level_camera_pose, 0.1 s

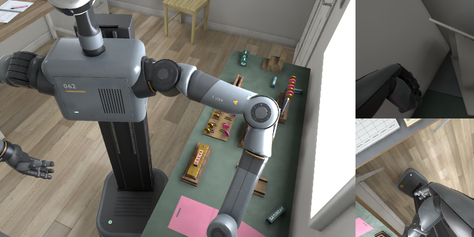R -424 793 479, 92 39 8, -40 89 21, 96, tips 17 -13 122, 29 106 123, 6 107 125, -18 107 121. L 197 880 95, 15 91 -38, -45 41 79, 17, tips 17 -28 123, 25 -61 125, 6 -62 124, -13 -42 57. Base. Camera 1009, 1 74 67, 100 -2 0
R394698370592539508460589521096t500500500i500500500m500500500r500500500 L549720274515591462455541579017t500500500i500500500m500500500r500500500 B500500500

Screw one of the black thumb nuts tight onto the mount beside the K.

L548719281517589458435542563003t502486496i499508498m500506498
